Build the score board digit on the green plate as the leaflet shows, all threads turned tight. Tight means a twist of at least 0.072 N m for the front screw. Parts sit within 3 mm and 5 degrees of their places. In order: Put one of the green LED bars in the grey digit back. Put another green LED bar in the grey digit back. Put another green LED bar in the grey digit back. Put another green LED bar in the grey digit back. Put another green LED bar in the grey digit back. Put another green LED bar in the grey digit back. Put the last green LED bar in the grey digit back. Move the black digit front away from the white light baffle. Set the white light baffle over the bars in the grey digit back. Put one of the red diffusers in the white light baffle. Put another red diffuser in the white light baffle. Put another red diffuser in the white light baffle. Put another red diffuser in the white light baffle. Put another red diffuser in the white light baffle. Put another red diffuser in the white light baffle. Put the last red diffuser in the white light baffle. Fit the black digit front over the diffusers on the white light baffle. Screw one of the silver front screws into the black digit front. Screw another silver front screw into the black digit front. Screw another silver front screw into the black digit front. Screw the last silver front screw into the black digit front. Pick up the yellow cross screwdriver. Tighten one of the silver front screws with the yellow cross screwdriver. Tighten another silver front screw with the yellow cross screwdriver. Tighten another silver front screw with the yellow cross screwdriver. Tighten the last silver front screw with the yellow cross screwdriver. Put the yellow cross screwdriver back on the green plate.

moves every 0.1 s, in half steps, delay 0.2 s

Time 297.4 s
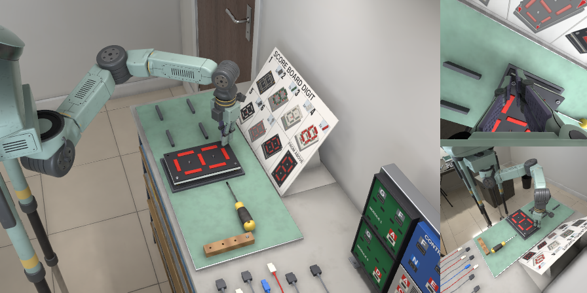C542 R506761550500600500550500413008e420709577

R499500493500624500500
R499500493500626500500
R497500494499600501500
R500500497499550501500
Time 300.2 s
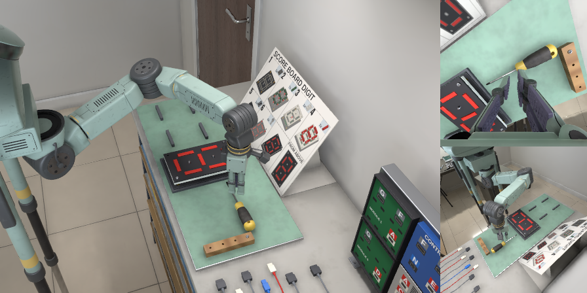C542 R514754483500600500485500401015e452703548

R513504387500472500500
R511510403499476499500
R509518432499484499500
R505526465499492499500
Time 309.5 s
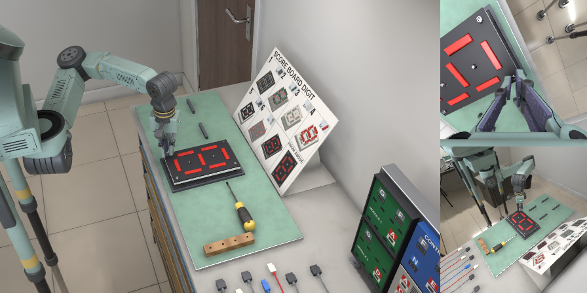C542 R460761536500600500408500538008e387713586

R503500494500620500500e506498500
R500500494500620500500e504496499
R500500494501624499500
R499500496500612500500
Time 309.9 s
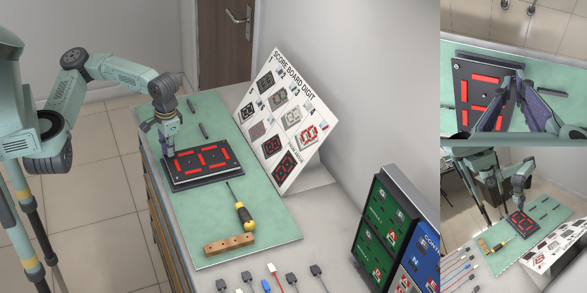C542 R461761535500600500471500596008e388713586

R499500496500570500500
R499500499500528500500
hold
hold
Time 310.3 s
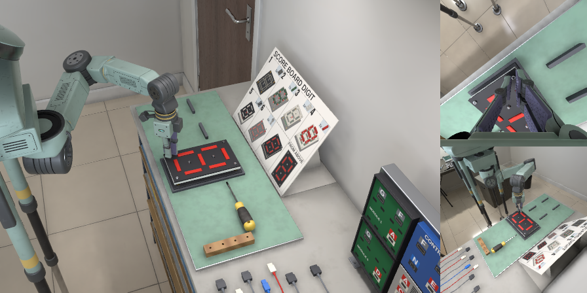C542 R461761534500600500534500594008e390718587

R500500500500498500510
R500500500500498500507
hold
hold
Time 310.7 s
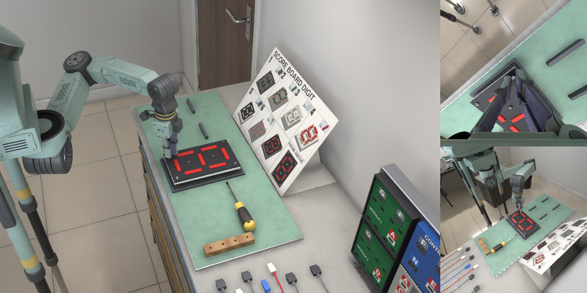C542 R461761534500600500535500594010e390718587

R500500500500492500500
R500500503500452500500
R501500504500408500500
R501498507500384500500e483454494
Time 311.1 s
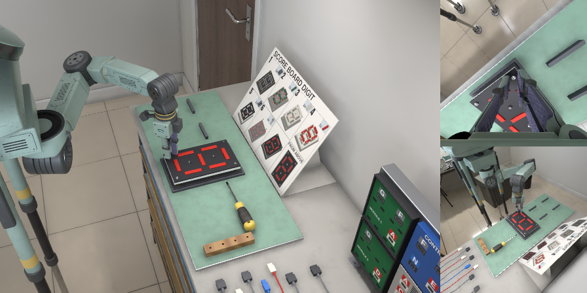C542 R461761534500600500529500596015e390717587

R499498507500378500500
R496500507500376500500
R496500504500376500500
R496500504499378499500
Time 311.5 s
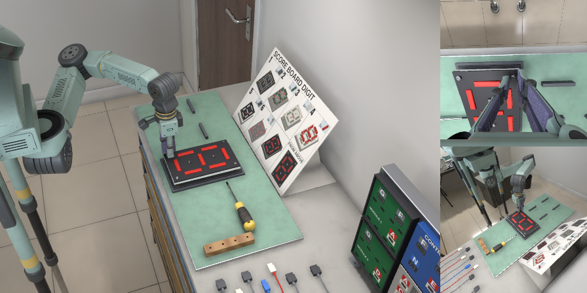C542 R461760535500600500450500587015e386707585

R494500503499378499500
R493500501500380500500e486474491
R494500500500380500500e492484494
R494500500500380500500e496498499
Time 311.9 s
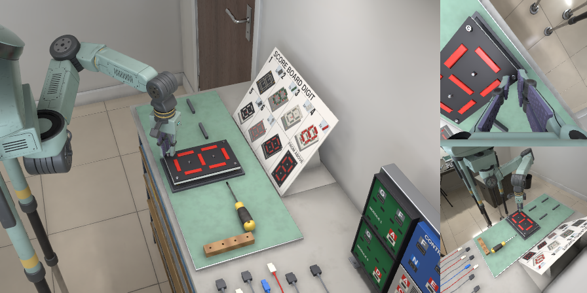C542 R460761536500600500401500517015e383700583

R493500499500378500500e496496499
R494500494500380500500e500508503
R496500496500378500500e496494499
R497500494500376500500e499502501
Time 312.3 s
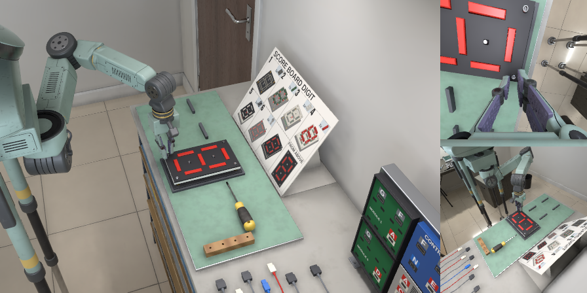C542 R459761536500600500423500436015e382699583

R497500494500376500500e500500500
R500500492500382500500e504504501
R501500493500378500500e504494499
R503500494500378500500e506498500
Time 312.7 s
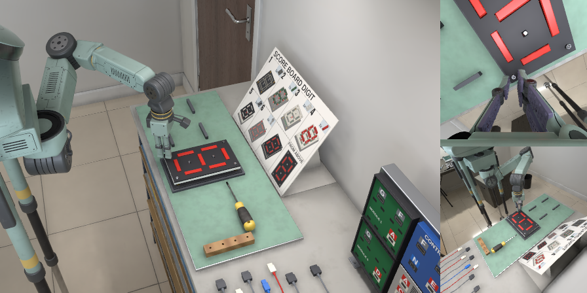C542 R458761534500600500500500400015e382699583

R503500494500378500500e507504501
R504500496500378500500e507500499
R506500497500388500500e506494497
R504500499500428500500e506506503
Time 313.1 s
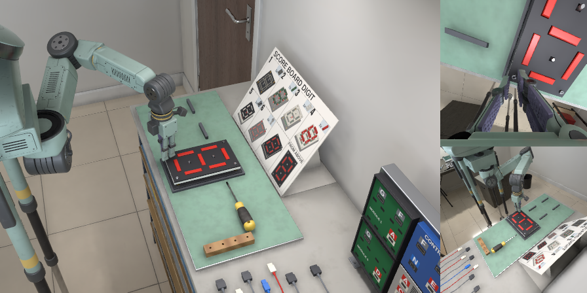C542 R459761533500600500578500437015e383699583

R501502499e507520507
R500506500500496500500e503516506
R500508500e503510503
R500506500
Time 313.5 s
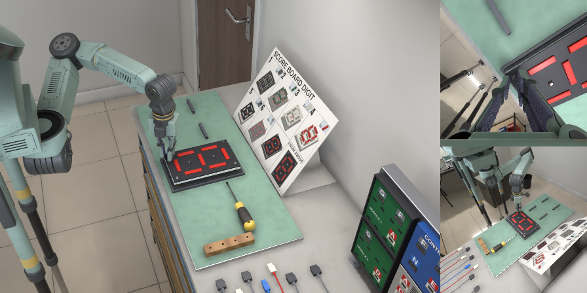C542 R459761533500600500597500475015e384701584

hold
hold
R500502500500500500493
R500500500500508500493
R497500500500550500485
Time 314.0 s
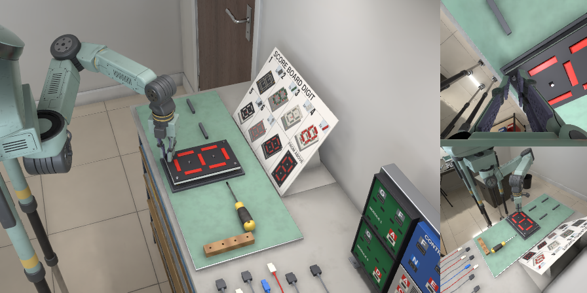C542 R459761533500600500597500475015e384701584

R496500501500596500500
R494500503500618500500
R494500506500624500500
R496500507500626500500e507552510
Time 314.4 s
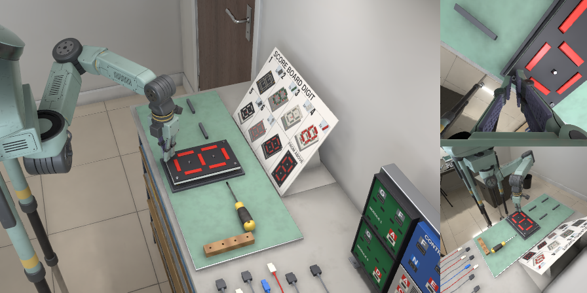C542 R459761533500600500569500428008e385707585

R497500506500622500500e503522503
R499500507500626500500e499512501
R500498506501626501500e496498501
R501498507501624501500e500498500
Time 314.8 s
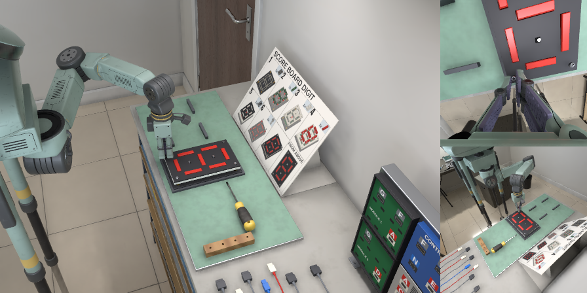C542 R458762535500600500486500401008e385714587

R503498506500624500500e500500500
R504498504500624500500e500498500
R506498503500626500500
R506498503500622500500e504496499
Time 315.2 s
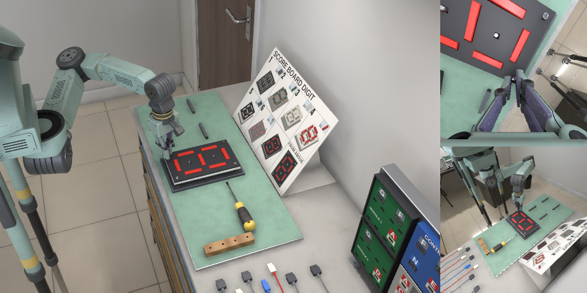C542 R459762536500600500413500450008e385714587

R506498500500622500500e503496500
R506498500500626500500e503486497
R506498497500626500500e507496499
R504498496500624500500
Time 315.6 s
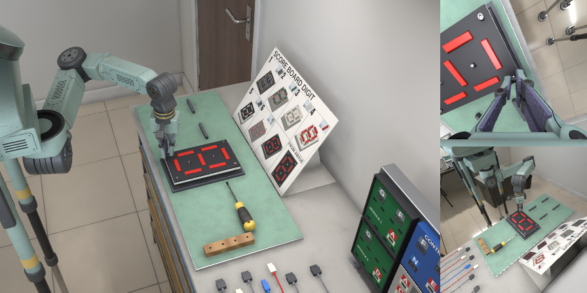C542 R460762536500600500407500535008e387714587

R503498494500626500500e510500499
R503498494500626500500e506498500
R501498493500616500510
R501498496500574500507
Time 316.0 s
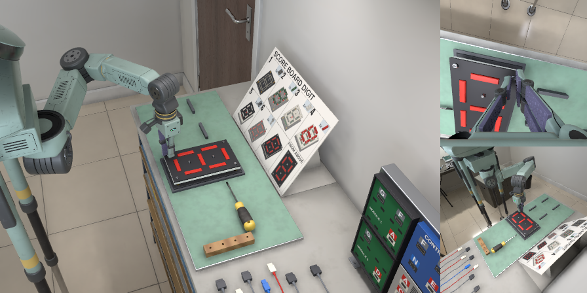C542 R461762535500600500470500595008e388714587

hold
hold
R500500500500492500500
R500500503500450500500
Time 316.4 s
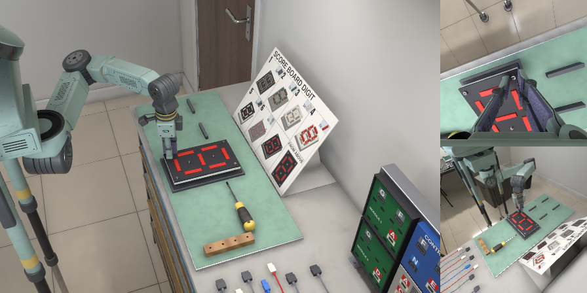C542 R461761534500600500503500600015e390717587

R497500506500404500500
R496500507500382500500
R496500504500376500500
R496500504500376500500
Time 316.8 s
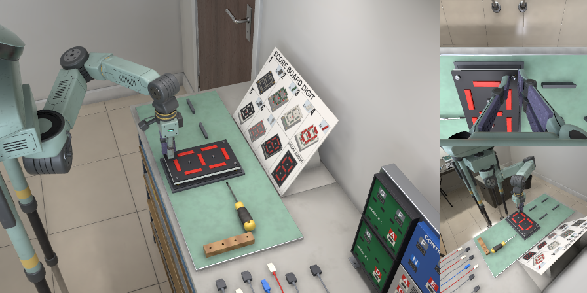C542 R461761535500600500449500586015e387712586

R496500504500378500500
R493500504500374500500
R492500500500374500500
R493500499500376500500e487476493
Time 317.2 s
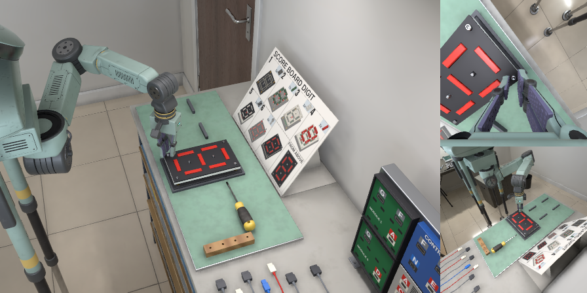C542 R460761536500600500401500513015e384702584

R494500497501374499500e490484496
R494500497500376497500e492500500
R496500496499376499500e493490496
R497500494500376500500e500498500
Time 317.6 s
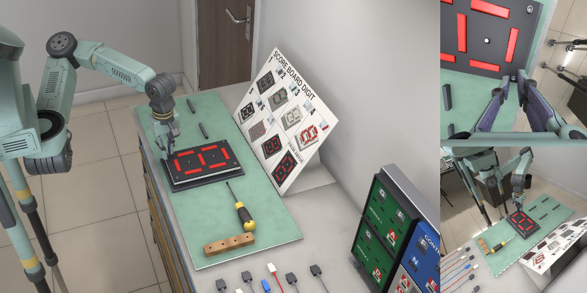C542 R458761535500600500428500431015e381698583

R499500493500374500500e504498499
R499500493500376500500e504504501
R500500494500376500500e506506503
R501500493500374500500e506498500
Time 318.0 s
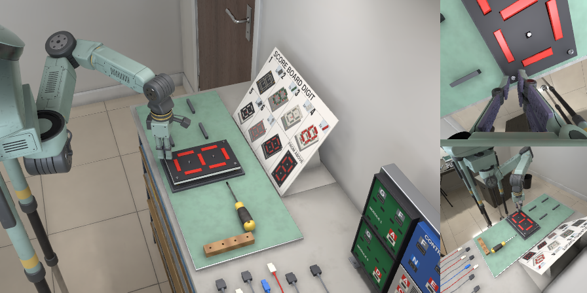C542 R458761534500600500508500400015e382698582

R504500493500376500500e510504502
R506500494500374500500e508500500
R506500497500386500500e510512504
R504500499500426500500
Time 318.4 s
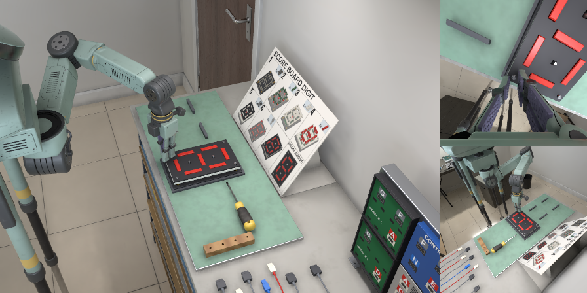C542 R459761533500600500583500445015e383698583

R503500500500472500500
R500500500500494500500
hold
hold
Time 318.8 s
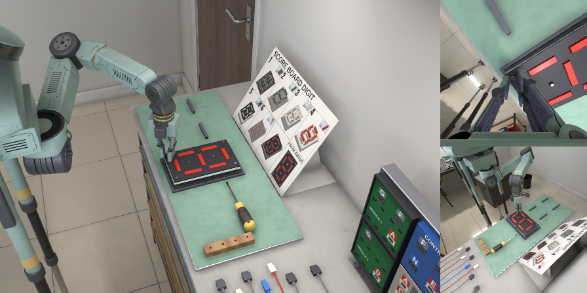C542 R459761533500600500597500475015e384699583

R500500500500500500485
hold
hold
hold
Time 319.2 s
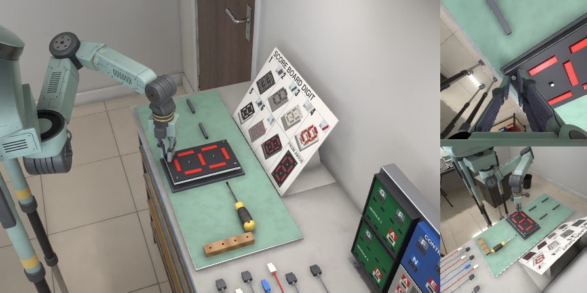C542 R459761533500600500597500475009e384699583

hold
hold
R499500501500508500500
R497500503500550500500
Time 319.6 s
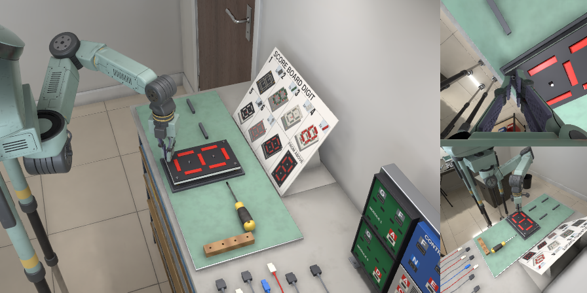C542 R459761533500600500597500475008e384699583

R494500503500596500500e503546514
R494500506500620500500
R494500506500622500500
R497500506500622500500
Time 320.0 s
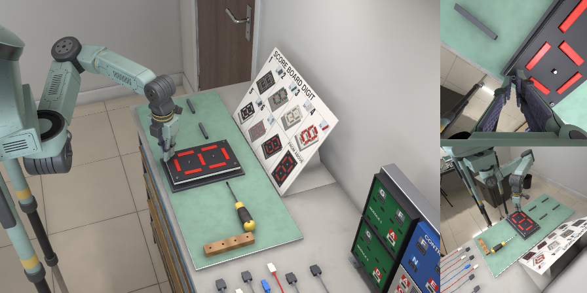C542 R458761533500600500568500427008e385707585

R499500507500624500500
R500500506500624500500e500514503
R501500507500624500500
R503500506500624500500e496490499
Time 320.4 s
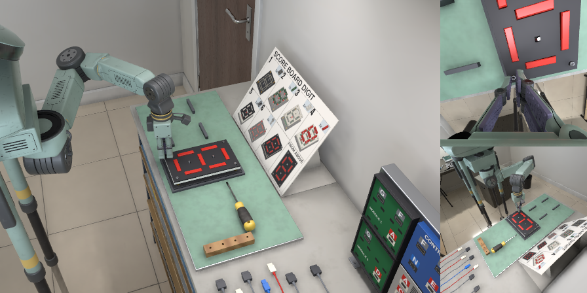C542 R458761535500600500486500401008e385714587

R504500504500626500500
R506500503500626500500e501492499
R506500503500624500500e504498499
R506500500500624500500e504496499
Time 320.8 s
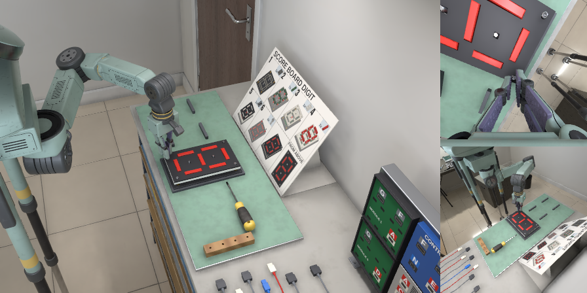C542 R459761536500600500414500449008e385714587

R507500499500624500500e507496499
R506500497500622500500
R504500496500626500500e507498499
R506498494500626500500e506498500
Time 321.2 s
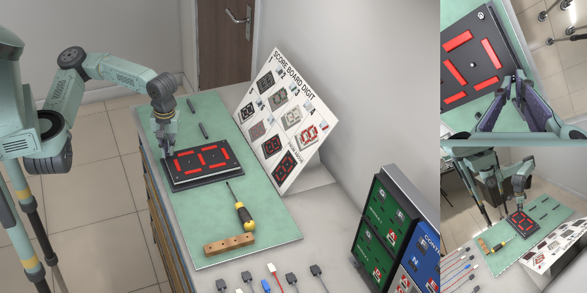C542 R460762536500600500406500535008e387714587

R503498494500626500500e506490497
R501498493500628500500e507498499
R500498492500618500510
R499498496500576500507
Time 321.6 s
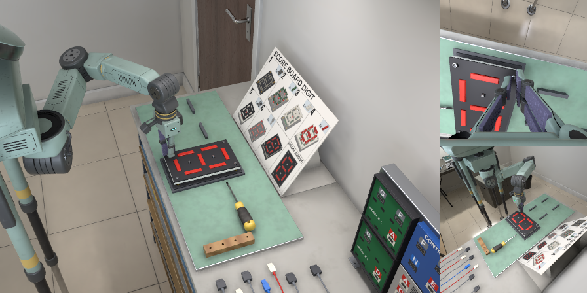C542 R461762535500600500469500595008e388713586

R499498499500528500500
hold
R500502500500492500500
R500502503500450500500
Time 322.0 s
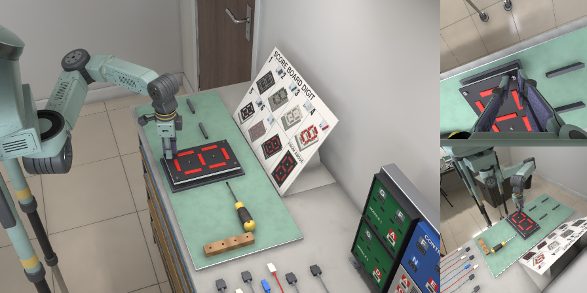C542 R461761534500600500503500600015e389716587

R500500506500404500500
R499500507500380500500e482454493
R497500506500376500500
R494500503500378500500
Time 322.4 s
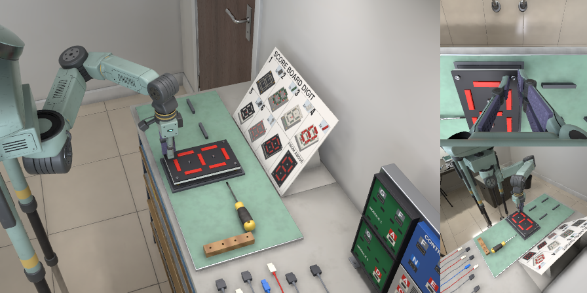C542 R461761535500600500448500585015e387710586

R493500504500374500500
R494500503499376499500
R493500501499378499500e485470490
R493500499499374499500e486482494
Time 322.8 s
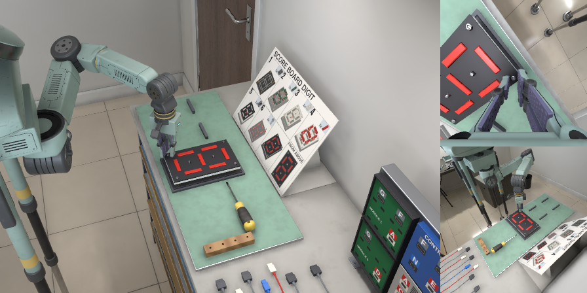C542 R460761536500600501401500514015e383701583

R494500497500378500500e494504503
R496500496500378500500e499498499
R496500496500376500500e500502500
R497500494500374500500e497490497
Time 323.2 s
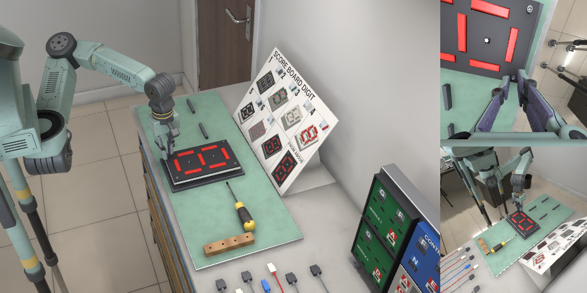C542 R459761535500600500427500431015e382699583

R499500493500378500500e501500501
R499500493500374500500e500490497
R501500493499378499500e503500500
R503500494500376500500e506504503
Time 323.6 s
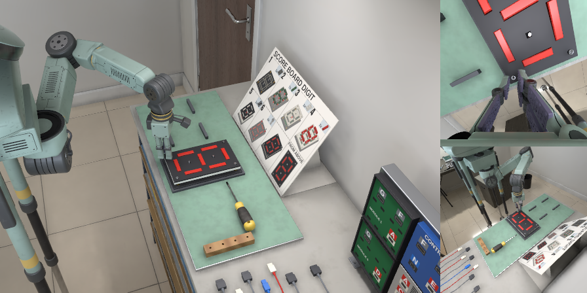C542 R458761534500600500509500400015e382698582

R503500494500378500500e508506503
R504500496500374500500e510506502
R506500497500382500500e508502500
R504500499500424500500
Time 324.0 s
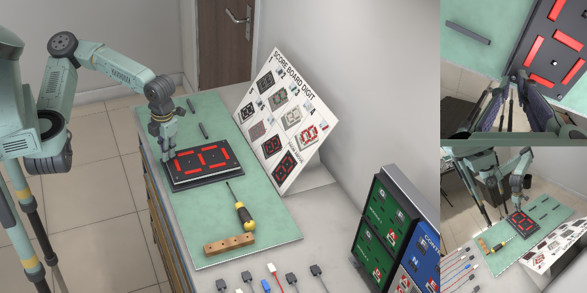C542 R459761533500600500583500444015e383698583

R501500499500470500500
hold
hold
R500500500500500500485
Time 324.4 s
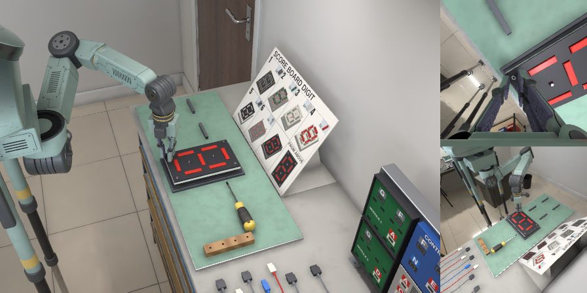C542 R459761533500600500597500475015e384698582

hold
hold
hold
hold
hold
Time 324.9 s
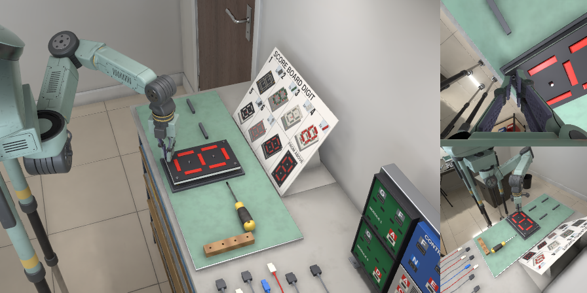C542 R459761533500600500597500475008e384698582

R499500501500508500500
R497500503500550500500
R494500503500596500500
R494500506500618500500
